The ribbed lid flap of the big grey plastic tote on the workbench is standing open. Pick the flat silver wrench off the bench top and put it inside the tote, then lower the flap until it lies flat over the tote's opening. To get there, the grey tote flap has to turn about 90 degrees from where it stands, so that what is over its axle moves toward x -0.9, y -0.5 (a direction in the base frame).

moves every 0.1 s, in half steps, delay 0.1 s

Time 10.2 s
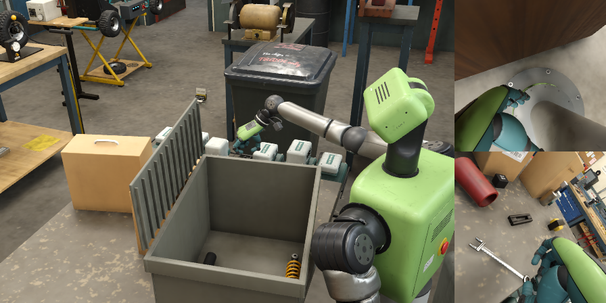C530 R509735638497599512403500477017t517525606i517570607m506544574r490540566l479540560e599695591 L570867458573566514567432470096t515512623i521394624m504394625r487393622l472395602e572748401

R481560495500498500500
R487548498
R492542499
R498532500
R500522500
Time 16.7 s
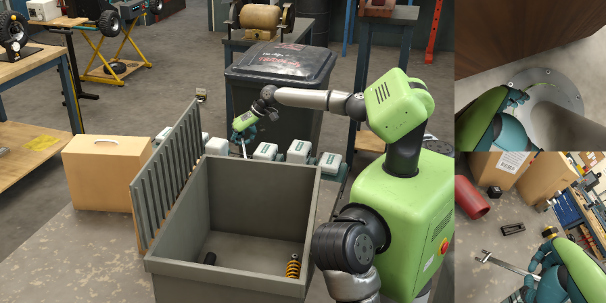C530 R508714635499599514403503476000t518535607i519555608m507545563r490542556l478542551e603663596 L570867458573566514567432470096t515512623i521394624m504394625r487393622l472395602e572748401

R513400481501498494500
R515394481503498493500
R515394481503498493500
R515392483501498494500e504442487
R513394481501498494500e499442484
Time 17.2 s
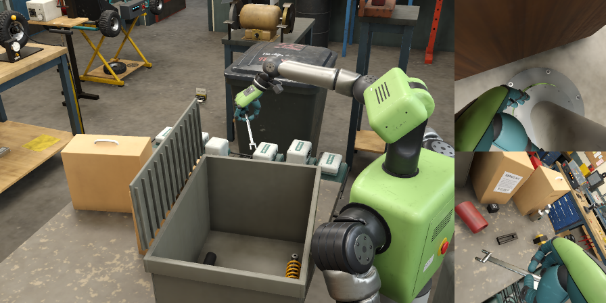C530 R512688631504599516404508474000t518535607i519555608m507545563r490542556l478542551e606647594 L570867458573566514567432470096t515512623i521394624m504394625r487393622l472395602e572748401

R513394479503498493500e497446482
R514398475503498493500e494448481
R512402463503498493500e496448478
R509406450503496493500e500448478
R506418430503496493500
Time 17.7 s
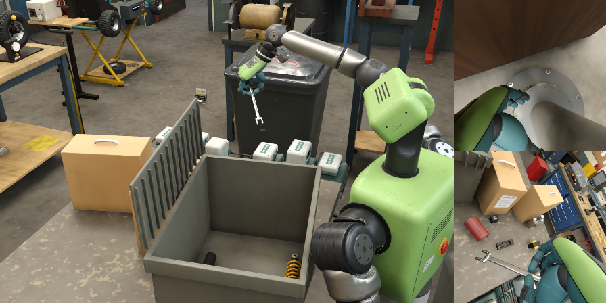C530 R515658620510598519405515472000t518535607i519555608m507545563r490542556l478542551e606632589 L570867458573566514567432470096t515512623i521394624m504394625r487393622l472395602e572748401

R503434416503498493500
R499456407503498493500
R496474397503498493500e513464481
R493486392501498494500e511466482
R492494390501498496500e505470481
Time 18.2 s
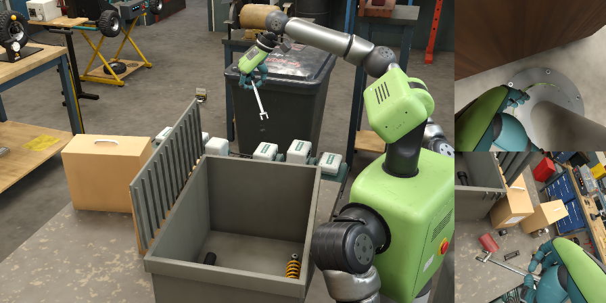C530 R515649595515596522407521471000t518535607i519555608m507545563r490542556l478542551e609622584 L570867458573566514567432470096t515512623i521394624m504394625r487393622l472395602e572748401

R491500392501498496500e498474480
R493500392501498496500e492474477
R493500392501498494500e487472474
R493500392501498494500e481472471
R491500392501498496500e476472468
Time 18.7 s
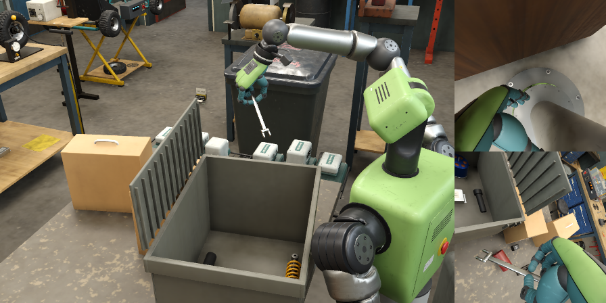C530 R513649565519595525408526470000t518535607i519555608m507545563r490542556l478542551e607614577 L570867458573566514567432470096t515512623i521394624m504394625r487393622l472395602e572748401

R490498390501496496500e473472462
R493500392501498496500e470472459
R493502394503498495500e468474455
R493508392503498493500e463476452
R491518392501498494500e461480452
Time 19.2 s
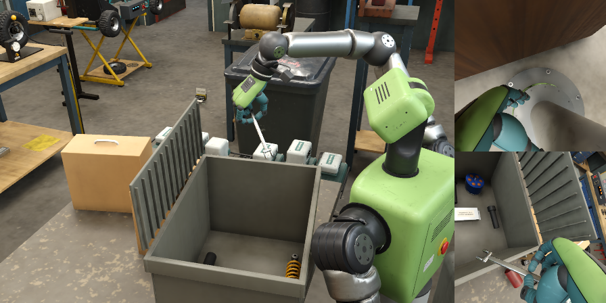C530 R511649535523593528410531469000t518535607i519555608m507545563r490542556l478542551e598606565 L570867458573566514567432470096t515512623i521394624m504394625r487393622l472395602e572748401

R492538402501498494500e462488456
R493556414503498493500e461496462
R494576434503498495500e463506474
R496594456501498496500e467514488
R498604476501498496500e469520497
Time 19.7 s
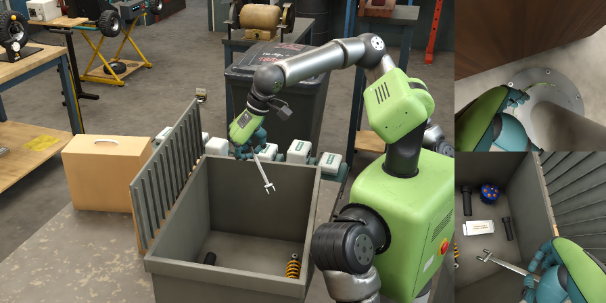C530 R510670514528591531413538468000t518535607i519555608m507545563r490542556l478542551e587606556 L570867458573566514567432470096t515512623i521394624m504394625r487393622l472395602e572748401

R498606488e470524501
R497608496502498498500t499507496r499501500e468526504
R500608500501498496500e466530502
R498606500
R500608500502498498500e456556518
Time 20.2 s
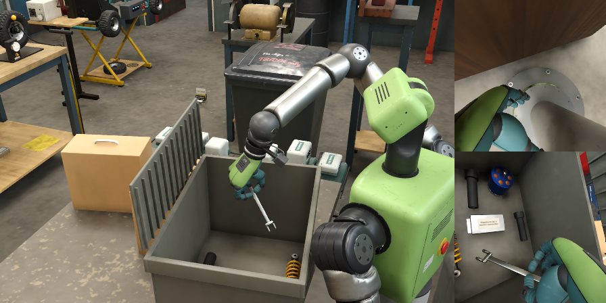C530 R510697513530590532415541467000t518535607i519555608m507545563r490543556l478542551e578614556 L570867458573566514567432470096t515512623i521394624m504394625r487393622l472395602e572748401

R500606500501498496500e453582533
R498600500e456596538
R498588500502498498500e464596535
R500570500e472586527
R500556500e482572522
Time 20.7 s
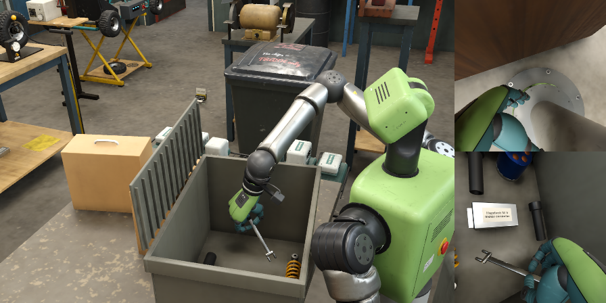C530 R510723513532588534417544466000t518535607i519555608m507545563r489543556l478542551e567638565 L570867458573566514567432470096t515512623i521394624m504394625r487393622l472395602e572748401

R500540500502500500500e488556514
R500520500e493532507
hold
hold
hold
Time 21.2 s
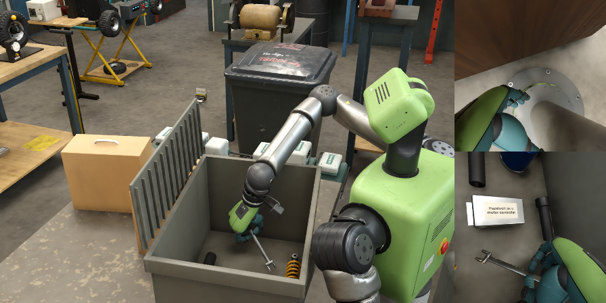C530 R510728513532588535417544467000t518535607i519555608m507545563r489543556l478542551e565646567 L570867458573566514567432470096t515512623i521394624m504394625r487393622l472395602e572748401

Re499464482
R500500498e499430462
Re499420449
Re500426443
Re502432441
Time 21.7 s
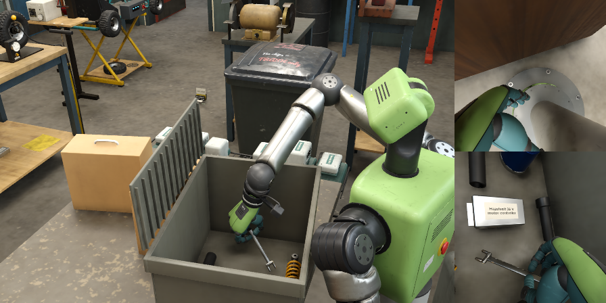C530 R510728513532588535417544467000t518535607i519555608m507545563r489543556l478542551e565630557 L570867458573566514567432470096t515512623i521394624m504394625r487393622l472395602e572748401

Re503438437
Re502446435
Re502454433
Re501468449
hold
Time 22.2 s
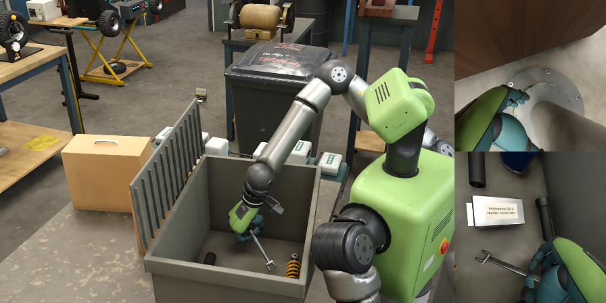C530 R510728513532588535416544467000t518535607i519555608m507545563r489543556l478542551e565616540 L570867458573566514567432470096t515512623i521394624m504394625r487393622l472395602e572748401

hold
R500518500
R500538498e482532515
R500548500e478544524
R500548502e479542520
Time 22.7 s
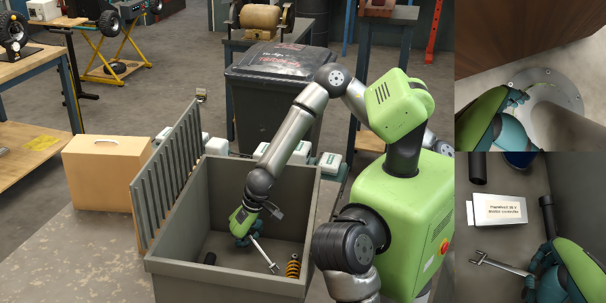C530 R510735513533588535417544467000t517535607i519555608m507545563r489543556l478542551e562622542 L570867458573566514567432470096t515512623i521394624m504394625r487393622l472395602e572748401

R502538500e484532513
R500528500e490524510
R500520500e492520510
R500518500t501506497i501496498e494518509
Rt500502499i500498499
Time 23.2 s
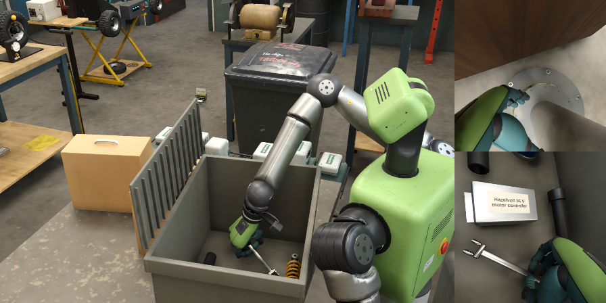C530 R510743513533588535417544467000t517535607i519555608m507545563r489543556l478542551e559629545 L570867458573566514567432470096t515512623i521394624m504394625r487393622l472395602e572748401

R500504500t500499500i500501500
Rt500498500
Rt500497500i500503500
Rt501494500i499508500m500499505r500499504l500499501
Rt500490500i498513500m500498507l501498505
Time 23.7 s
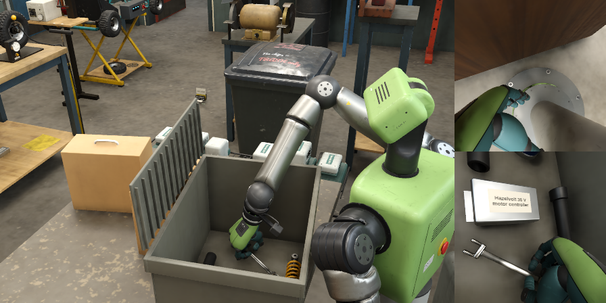C530 R510743513532588535416544467007t517530607i518561608m507544565r490542558l478541552e559629545 L570867458573566514567432470096t515512623i521394624m504394625r487393622l472395602e572748401

Rt500492500m500498507r501497504l500499504
Rm500500506r500499505l500499503
Rt500499500m500501504r500499505l501498503
Rm500501503r500501503l501499503
Rr500500502
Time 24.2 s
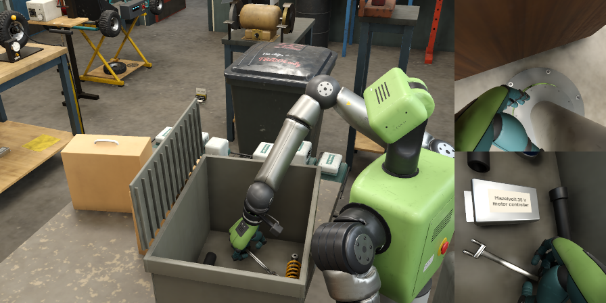C530 R510743513532588535416544467017t517524607i517570608m507544573r490540565l479539558e559629545 L570867458573566514567432470096t515512623i521394624m504394625r487393622l472395602e572748401

Rl500500502
hold
Rl500500501
R500496500
R500480500e509500519
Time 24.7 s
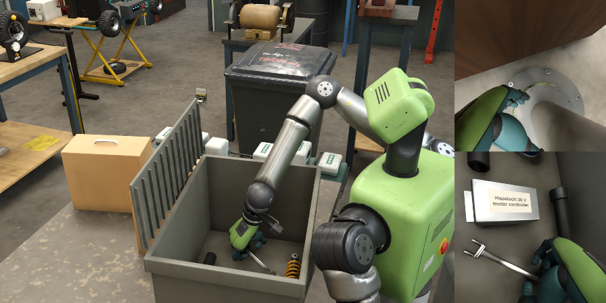C530 R510742513532588535417544467018t517524607i517570608m507544574r490540566l478539559e559629545 L570867458573566514567432470096t515512623i521394624m504394625r487393622l472395602e572748401

R500464500e517502536
R500452500e520504545
R500440500e525508550
R500424502e528510556
R500410502t500498500i500503500e530514556
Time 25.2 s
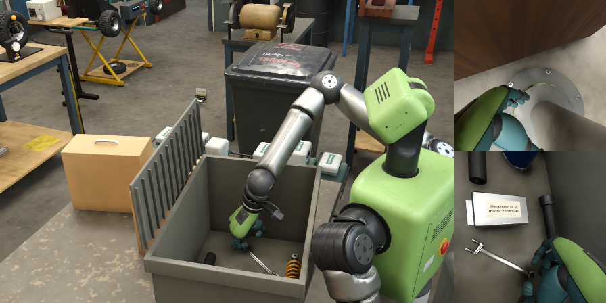C530 R510728513532588535416544467018t517524607i517570608m507544574r490540566l478539559e565631558 L570867458573566514567432470096t515512623i521394624m504394625r487393622l472395602e572748401

R500400500t499492500i499508500e527512548
R500396500t498487507i498513507e525492526
R500394502t498486513i498516516e526468508
R500394500t499485515i499513515e526458497
R500396498t502483510i500516508e523460492
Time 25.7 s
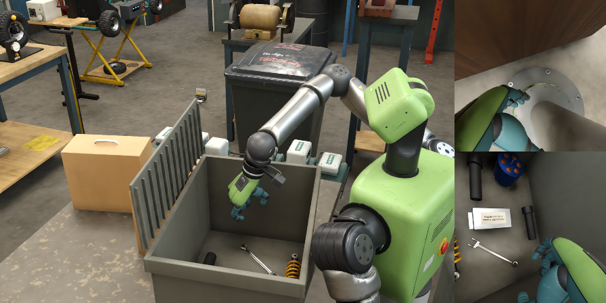C530 R510699513532588535416544467045t515506620i514590623m507544574r490540566l478539559e573626564 L570867458573566514567432470096t515512623i521394624m504394625r487393622l472395602e572748401

R500396500t503484504i501515501e521462490
R498398502t501489500i501511498e520464488
R494400503498502502500t498493499e520466488
R494416503494510513500e528470497
R495428505492518522500i500503499e538470507
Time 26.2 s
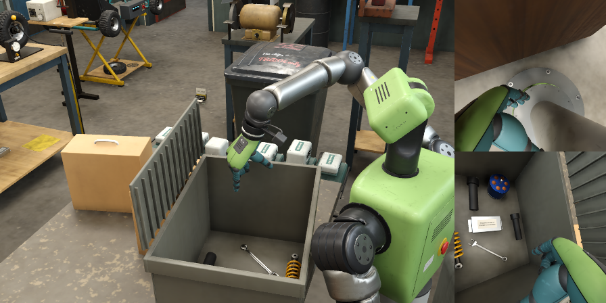C530 R509672514529590532414539469069t515488623i515602625m507544574r490540566l478539559e580617562 L570867458573566514567432470096t515512623i521394624m504394625r487393622l472395602e572748401

R495434507490522526500
R495436505491522528500
R493434505491522528500
R493436505493520528500
R493438505491520528500e540472499
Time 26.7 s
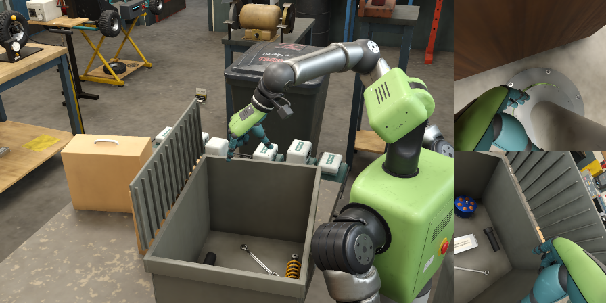C530 R506654515510597520402513486071t515488623i515604624m507544574r490540566l478539559e591610564 L570867458573566514567432470096t515512623i521394624m504394625r487393622l472395602e572748401

R493438507490520526500
R491438508490522526500
R487440506491522528500
R485446507491520528500
R479452510491520528500e523482490
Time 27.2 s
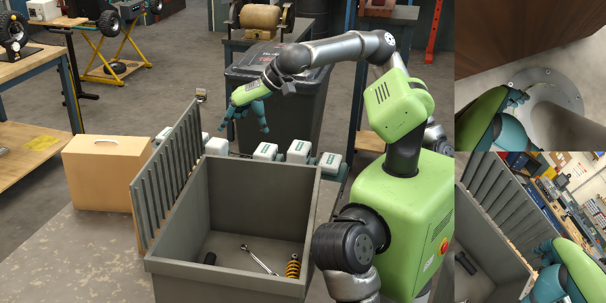C530 R502638516487598511401486506071t515488623i515604624m507544574r490540566l478539559e600604563 L570867458573566514567432470096t515512623i521394624m504394625r487393622l472395602e572748401

R468460512492518524500e509484484
R453462512494516521500
R428474519497512515500
R409484525497508509500
R399498528497504507500e433522476
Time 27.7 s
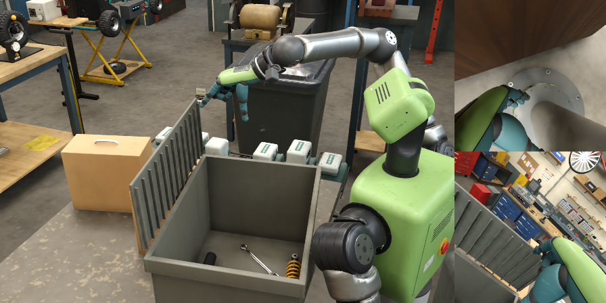C530 R482629522472596509407471520071t515488623i515604624m507544574r490540566l478539559e593604558 L570867458573566514567432470096t515512623i521394624m504394625r487393622l472395602e572748401

R401504528499504506500e434524473
R409506525499504506500e436528473
R416508521499504506500e438536481
R436506518e445540490
R455504512499502504500
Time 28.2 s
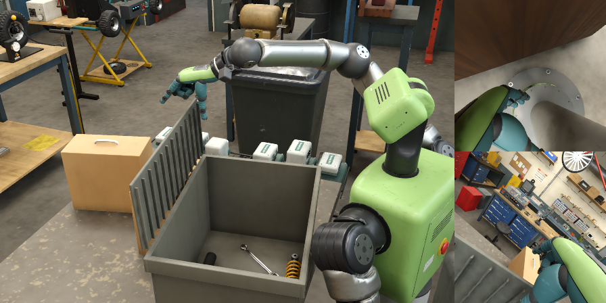C530 R460630527468595508408467524071t515488623i515604624m507544574r490540566l478539559e576612552 L570867458573566514567432470096t515512623i521394624m504394625r487393622l472395602e572748401

R479502506
R494500503
hold
hold
hold
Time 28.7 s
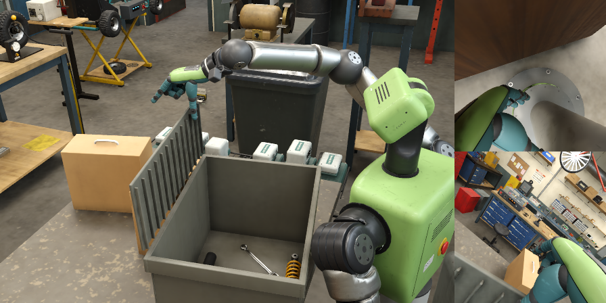C530 R459630528467594508409466524071t515488623i515604624m507544574r490540566l478539559e574614551 L570867458573566514567432470096t515512623i521394624m504394625r487393622l472395602e572748401

hold
hold
hold
hold
hold
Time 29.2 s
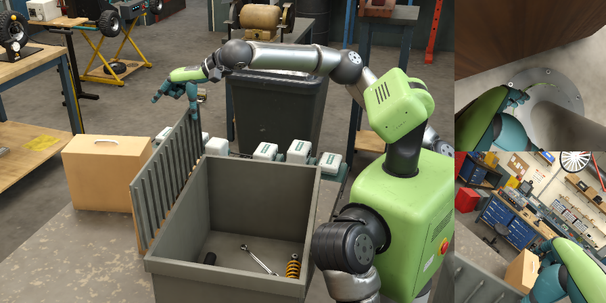C530 R459630528467594508409466524071t515488623i515604624m507544574r490540566l478539559e574614551 L570867458573566514567432470096t515512623i521394624m504394625r487393622l472395602e572748401

hold
hold
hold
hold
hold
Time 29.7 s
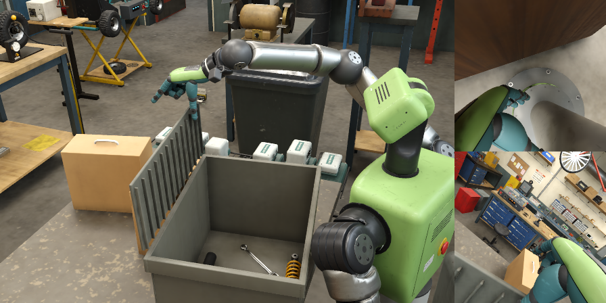C530 R459630528467594508409466524071t515488623i515604624m507544574r490540566l478539559e574614551 L570867458573566514567432470096t515512623i521394624m504394625r487393622l472395602e572748401

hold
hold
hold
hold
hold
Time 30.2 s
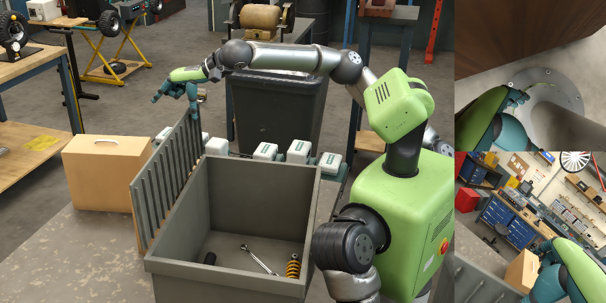C530 R459630528467594508409466524071t515488623i515604624m507544574r490540566l478539559e574614551 L570867458573566514567432470096t515512623i521394624m504394625r487393622l472395602e572748401

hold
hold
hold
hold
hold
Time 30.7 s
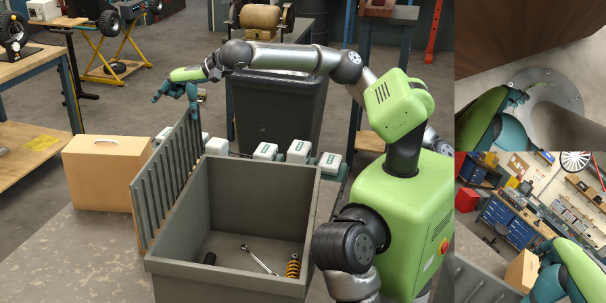C530 R459630528467594508409466524071t515488623i515604624m507544574r490540566l478539559e574614551 L570867458573566514567432470096t515512623i521394624m504394625r487393622l472395602e572748401

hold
R498520500
R496540501e495518517
R496546501e492526524
R500544500t501506502i500497501e496522521
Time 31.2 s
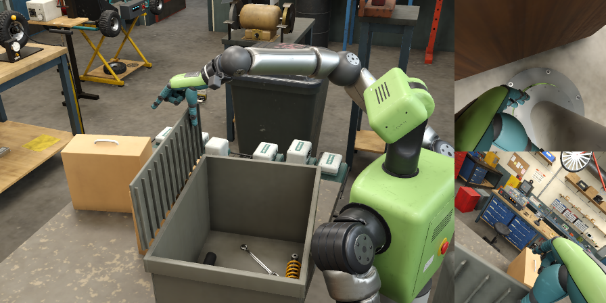C530 R458639528467594508409466524071t515488623i515604624m507544574r490540566l478539559e573617555 L570867458573566514567432470096t515512623i521394624m504394625r487393622l472395602e572748401

R513532496t500506502i500498501
R527518493500500502500t500509503i500494502m500500499r500500499l501501499
R535506492t500501500i500498500m500500501r500500501l501500500
R539502489502500502500t500502501i500496501m499500500r500500499
R542504486503500504500t500507501i500493501m500500497r500500497l500501498
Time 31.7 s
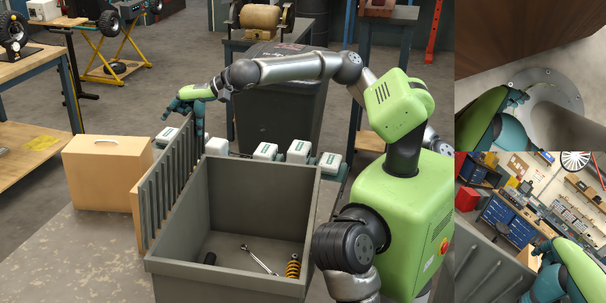C530 R466642526465593509410464524059t515496625i515598626m506544574r490540565l479539559e578617560 L570867458573566514567432470096t515512623i521394624m504394625r487393622l472395602e572748401

R549506487501500504500t500499499i500499499m500500501r500500501l500500501
R550510487501500504500t500501499i500496499m500500501r500500502l500500501
R552514487501500504500t500504498i500492492r500500502e538484518
R554518484501500504500t500509495i500488489e538484518
R554522486501500506500t500511489i501488483e534490518
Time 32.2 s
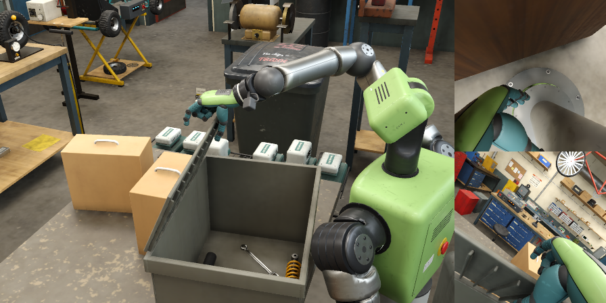C530 R479645522461592510411460523045t515503623i516584619m506544574r490540566l479539559e588613565 L570867458573566514567432470096t515512623i521394624m504394625r487393622l472395602e572748401

R550530487501500506500t501510491i500497496e532496519
R550532487501500504500t500506502i499500505m500500499r500500499l500500499
R549534487503500504500t500503508i500499507m500500497r500500497l500500497
R547538488503500506500t500503507i501495503m500500497l501500497
R539546489501500506500t500504502i501494497m500500497r500500497l501501497
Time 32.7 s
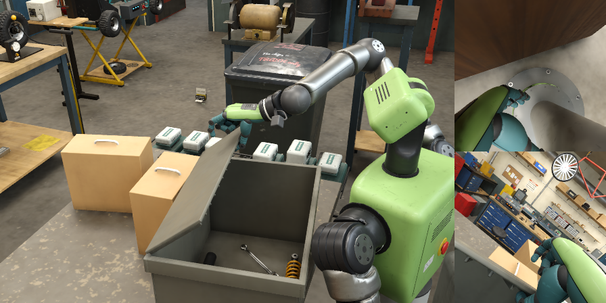C530 R494655519455588512414453523032t516513624i516577618m506544571r490540563l479539557e595612570 L570867458573566514567432470096t515512623i521394624m504394625r487393622l472395602e572748401

R531552492501500506500t500505497i500495496m500500497r500500497l501501498e502510512
R523554494501500504500i500498497m500500497r500500497l500500498e495512507
R517554493501500504500t500502497m500500497r500500497l500500498e489516508
R511552496501500504500m500500497r500501497l500500498e485518507
R508546497m500500497r500501497l500501498
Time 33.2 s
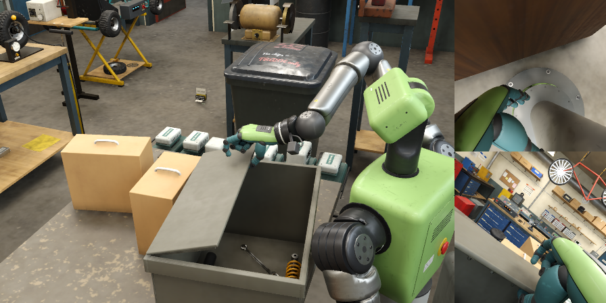C530 R499669517451586512417449522027t515517620i516574614m506544567r490540559l479540554e593617573 L570867458573566514567432470096t515512623i521394624m504394625r487393622l472395602e572748401

R506538499502500502500m500500497l500501498
R502534500503500504500r500501498
R502528500m500501498l500501499
R500522500r500501499l500501499
R500518500r499501499
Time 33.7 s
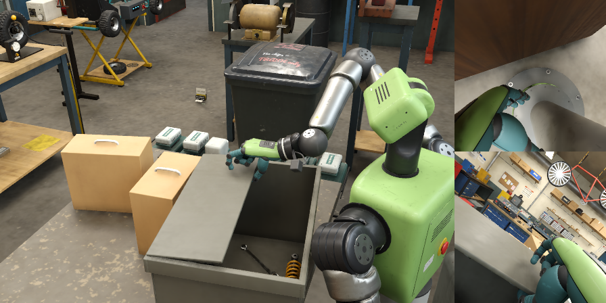C530 R500677517449585514418447521028t516516620i516574614m506545563r490542556l478541551e589621574 L570867458573566514567432470096t515512623i521394624m504394625r487393622l472395602e572748401

R500518500500500500500i500500499r499501499
R500512500
Rt500498500i500501500r500501500
Rt500496499i500502500m500500501r500500501l501500501
Rm500500503r500499502l501499502
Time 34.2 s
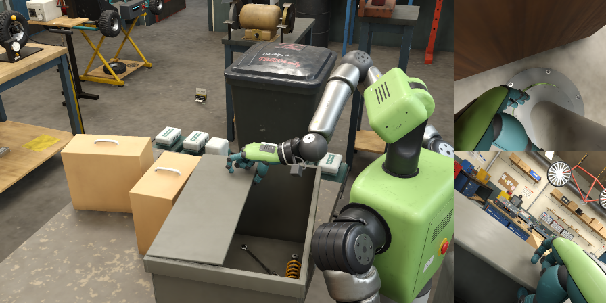C530 R500679517449585514418447522029t516516620i516576613m506545563r490543556l478542551e588623574 L570867458573566514567432470096t515512623i521394624m504394625r487393622l472395602e572748401

Rm500499503r500499502l501499502
Rt500500499i500500499r500500502l500499502
R508502499499500496500m500500501e506490497
R521502494496500491500t500501499r500500501e514484498
R531498492496500487500t500499500i500499501m500500502r500499501l501500501
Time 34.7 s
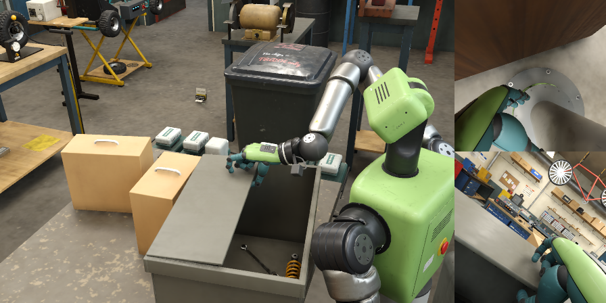C530 R503680516452587512416451522032t516514618i516579612m506544566r490542559l478540554e589621574 L570867458573566514567432470096t515512623i521394624m504394625r487393622l472395602e572748401

R531496492497500484500t500497502i499503507m500499504r500500502l500500502
R523480494497500482500t499491505i499507510m500500506r500500502l500500503
R516458497494500479500i500504507m500500506r500497504l500500503
R506432499494500477500t500495502i500506506r500498504
R502414500493500475500t501492502i500510504l500500502
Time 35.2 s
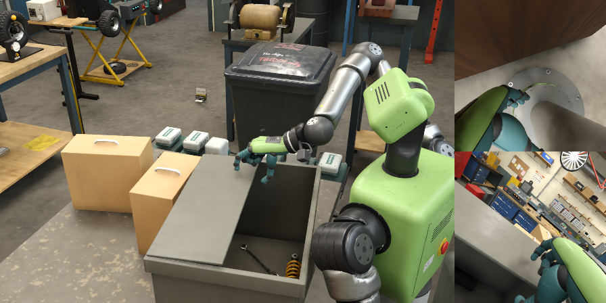C530 R508671515468594509409467524045t515505623i515588623m506544574r490539564l478540557e597614573 L570867458573566514567432470096t515512623i521394624m504394625r487393622l472395602e572748401

R500406500493500473500t501487501i500512502e525468481
R498406500493500473500t501486500i500513498r500501502e513472479
R500420498494498477500t499489499l501499501e501482482
R500440500494498481500e496490487
R500464500496500489500
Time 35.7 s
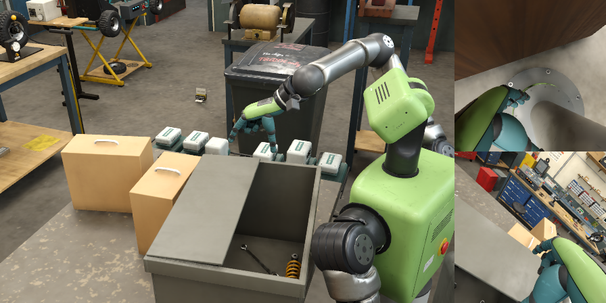C530 R509647515491600502404491525071t515488623i515605623m506544574r490540566l479539559e599608568 L570867458573566514567432470096t515512623i521394624m504394625r487393622l472395602e572748401

R500488500i501501500
R500498500
hold
hold
hold
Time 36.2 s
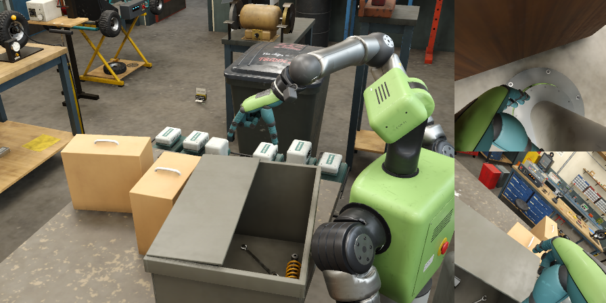C530 R509647515492600502404491525072t515488623i516606623m506544574r490540566l479539559e599608568 L570867458573566514567432470096t515512623i521394624m504394625r487393622l472395602e572748401

hold
hold
hold
hold
hold
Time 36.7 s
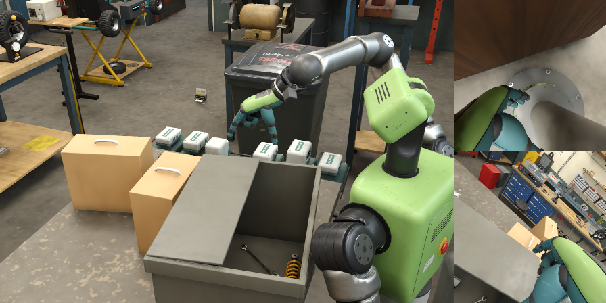C530 R509647515492600502404491525072t515488623i516606623m506544574r490540566l479539559e599608568 L570867458573566514567432470096t515512623i521394624m504394625r487393622l472395602e572748401

hold
hold
hold
hold
hold
